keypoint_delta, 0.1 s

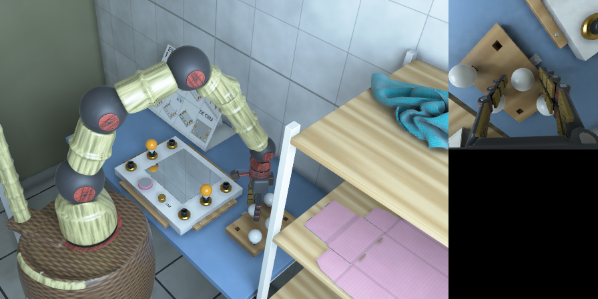R 163 1237 1103, 0 100 1, -8 -1 100, 64. Base. Camera 1307, 3 66 75, 100 -5 0

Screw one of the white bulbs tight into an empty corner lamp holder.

R500500500499500524503500476 B500500500
